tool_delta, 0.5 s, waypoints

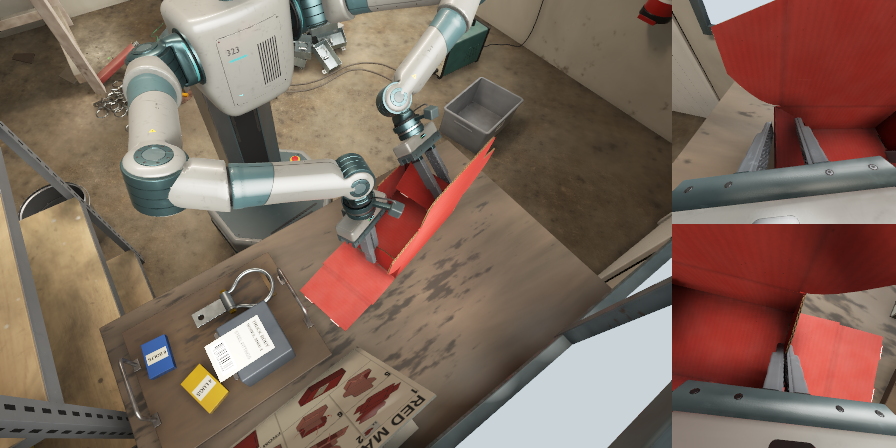R 92 793 385, 22 96 -18, -60 -1 -80, 3. L 275 737 535, 53 61 -59, -63 -18 -76, 40. Base. Camera 811, 0 86 51, 100 0 0

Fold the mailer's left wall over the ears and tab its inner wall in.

R496499511502499499497 L471481523514501515492 B500500500
